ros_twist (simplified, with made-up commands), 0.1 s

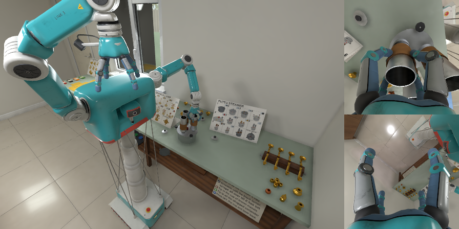R 364 -209 787, 0 0 -100, 0 100 0, 126, tips 0 -73 123, 72 0 123, 0 72 123, -72 0 123. L 265 478 215, 0 1 -100, 32 -95 -1, 52, tips 0 32 123, 33 0 122, 0 -34 123, -32 0 122. Base. Camera 784 -481 970, -51 66 -55, 79 61 0

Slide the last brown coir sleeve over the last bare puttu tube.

right_twist: {linear: {x: 0.000, y: 0.000, z: 0.000}, angular: {x: 0.00, y: 0.00, z: 0.00}}
right_gripper: {position: 0.126}
right_thumb: {thumb_x: 0.000, thumb_y: 0.000, thumb_z: 0.000}
right_index: {index_x: 0.000, index_y: 0.000, index_z: 0.000}
right_middle: {middle_x: 0.000, middle_y: 0.000, middle_z: 0.000}
right_ring: {ring_x: 0.000, ring_y: 0.000, ring_z: 0.000}
left_twist: {linear: {x: 0.001, y: -0.003, z: -0.079}, angular: {x: 0.00, y: 0.00, z: 0.00}}
left_gripper: {position: 0.037}
left_thumb: {thumb_x: 0.000, thumb_y: 0.000, thumb_z: 0.000}
left_index: {index_x: 0.000, index_y: 0.000, index_z: 0.000}
left_middle: {middle_x: 0.000, middle_y: 0.000, middle_z: 0.000}
left_ring: {ring_x: 0.000, ring_y: 0.000, ring_z: 0.000}
cmd_vel: {linear: {x: 0.000, y: 0.000}, angular: {z: 0.00}}
